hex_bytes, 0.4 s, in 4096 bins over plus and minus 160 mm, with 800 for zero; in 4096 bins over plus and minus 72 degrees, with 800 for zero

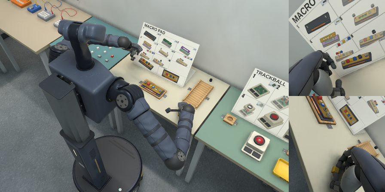R 210 1238 831, 1 100 0, 3 0 100, 6, tips 18 31 106, 18 59 108, 7 44 74, -10 40 66, -21 39 59. L -66 1123 1226, 0 100 0, -47 0 -88, 17, tips 17 -24 107, 17 -69 108, 7 -43 74, -10 -41 66, -21 -39 59. Base. Camera 1236, -1 78 62, 100 1 0

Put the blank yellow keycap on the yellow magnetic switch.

7FE8017E2800800800FFF7FD8547E380D7B77E28018017C88028007C47FB8017D5800800800800800800D09800800800800800800800800800800800800800800800800800800
